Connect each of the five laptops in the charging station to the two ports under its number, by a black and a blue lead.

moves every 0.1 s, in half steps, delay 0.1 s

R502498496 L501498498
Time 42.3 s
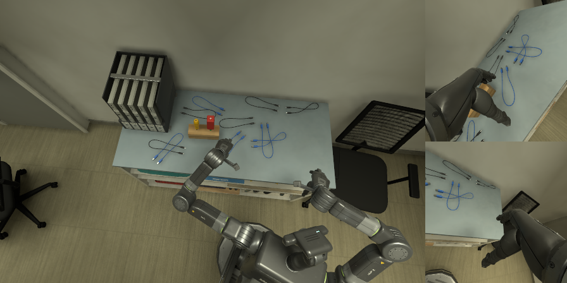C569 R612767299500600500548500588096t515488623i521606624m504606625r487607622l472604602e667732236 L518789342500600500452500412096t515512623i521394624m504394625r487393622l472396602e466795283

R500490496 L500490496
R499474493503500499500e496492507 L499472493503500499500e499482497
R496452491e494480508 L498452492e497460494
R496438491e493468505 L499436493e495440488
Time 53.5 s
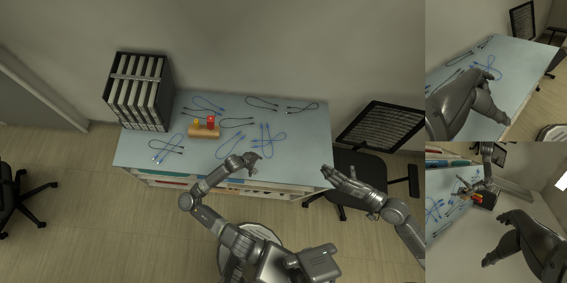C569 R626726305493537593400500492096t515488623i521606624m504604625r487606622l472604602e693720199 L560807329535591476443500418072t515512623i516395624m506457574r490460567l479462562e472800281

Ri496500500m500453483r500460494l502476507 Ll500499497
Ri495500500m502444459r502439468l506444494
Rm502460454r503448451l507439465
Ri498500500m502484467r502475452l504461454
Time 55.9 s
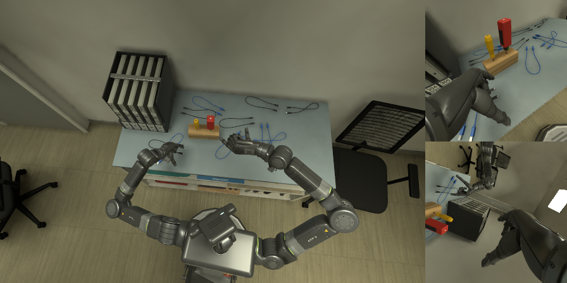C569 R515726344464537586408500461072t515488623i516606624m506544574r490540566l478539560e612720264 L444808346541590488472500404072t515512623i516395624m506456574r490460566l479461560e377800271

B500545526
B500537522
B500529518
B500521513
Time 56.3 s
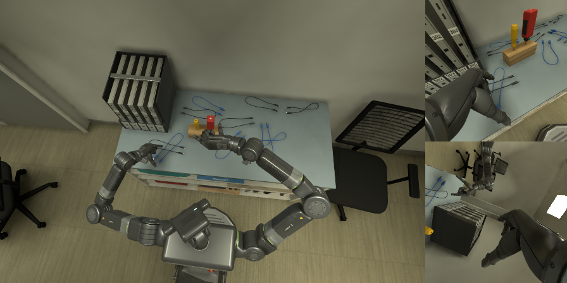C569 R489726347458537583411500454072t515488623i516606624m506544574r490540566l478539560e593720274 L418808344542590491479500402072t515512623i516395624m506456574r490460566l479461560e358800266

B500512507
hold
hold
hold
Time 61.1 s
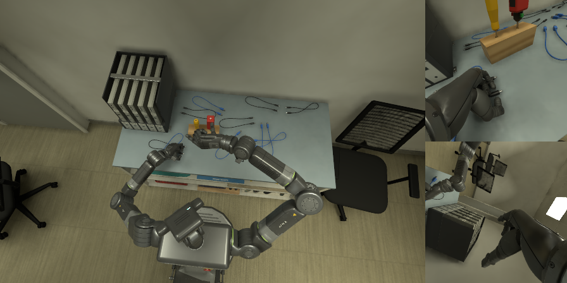C569 R486726347457537582411500454072t515488623i516606624m506544574r490540566l478539560e589720276 L453841358541591490477500403012t517472606i518434608m506457574r490460566l479461560e378822282

L501502498t500495500i500505500
L501504498
L501502498i501505500
L501504498i501505500
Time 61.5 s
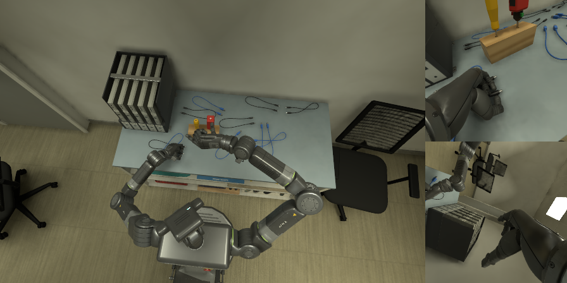C569 R486726347457537582411500454072t515488623i516606624m506544574r490540566l478539560e589720276 L453841358541591490477500403004t518467606i518440608m506457574r490460566l479461560e378822282

Lt500499500i501505500
L501506498t500498500i500505500
Lt499497500i500505500
Lt500501500i499500500
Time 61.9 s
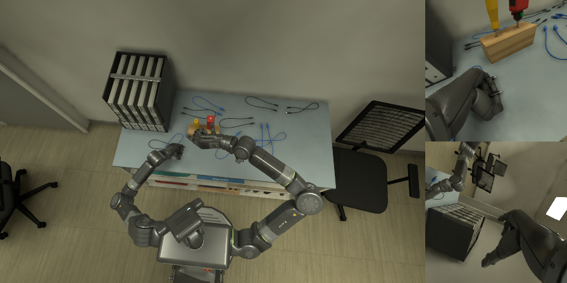C569 R486726347457537582411500454072t515488623i516606624m506544574r490540566l478539560e589720276 L453842358541591491477500403001t518466606i519444608m506457574r490460566l479461560e378822282

Lt500496498i501503498m500500499r500500499l500500499
Lt501492496i502508495m500500497r500500497l500500497
L499502497t501488495i502511494l501500497
L499490497m500500497r500500497
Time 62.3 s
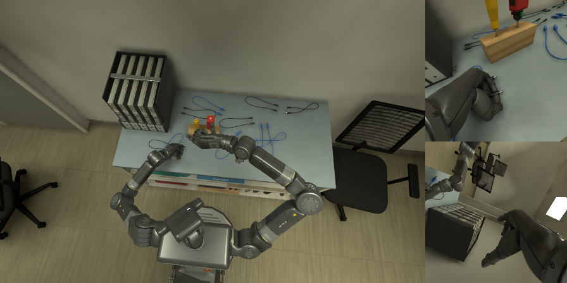C569 R486726347457537582411500454072t515488623i516606624m506544574r490540566l478539560e589720276 L453842358541591490477500403000t519465605i520444607m506457572r490460563l479461557e378823282

L501472498t500489495i501511494m500500497r500500497l501499498
L507444499499500497500t500490496i500510495m500500497l501500498
L512418502499498493500t500494497i499506497m500500497r500500497l500500498
L522394505498498487500t501496498i499504498m500500497r500500497l500500498
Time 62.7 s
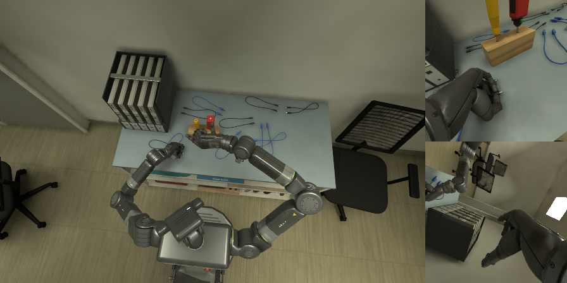C569 R486726347457537582411500454072t515488623i516606624m506544574r490540566l478539560e589720276 L454831358544589490478500402000t517465606i519445608m506456568r490460560l479461555e378820285

L531380510495498484500i501505497m500500497l500500498
L537370511494498481500m500500497r500499497l500499498
L539370512492498480500t500495498m500500497l500499498
L537368511493498478500
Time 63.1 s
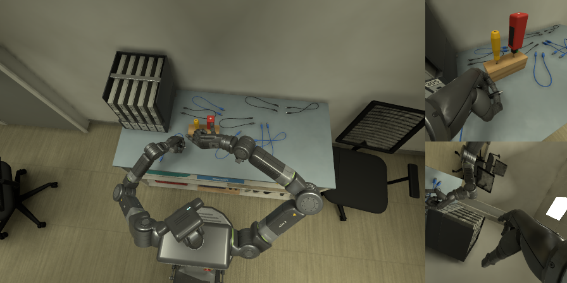C569 R486726347457537582411500454072t515488623i516606624m506544574r490540566l478539560e589720276 L461807361554583487479499402000t518465606i519445608m507456564r490459557l478459552e383815297

L537368511493498478500
L536372510493498478500m500499499r500498499l500499499
L533372511493498478500
L529372509493498478500
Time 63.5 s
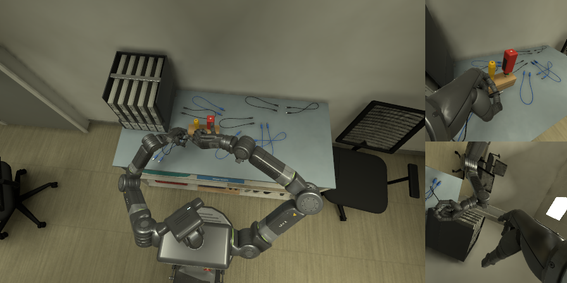C569 R486726347457537582411500454072t515488623i516606624m506544574r490540566l478539560e589720276 L468782363566574485480497402000t517465606i519445608m507456563r490458556l478458551e391806308

L525372509495498479500
L518376505495498479500
L513374505493498478500
L505376503493496476500
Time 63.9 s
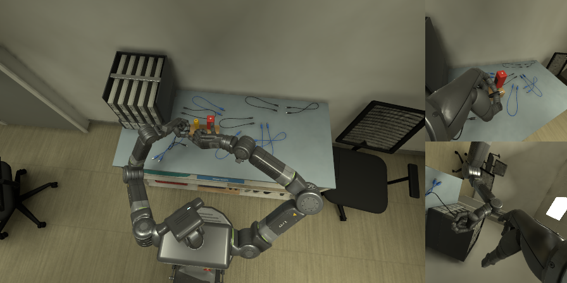C569 R486726347457537582411500454072t515488623i516606624m506544574r490540566l478539560e589720276 L472758364576563482481495402000t517465606i519445608m507455563r490458556l478458551e398794317

L501376503494496477500
L497378501493496478500
L496382500494498481500
L496392498495498484500t499495497i501506496r499499500
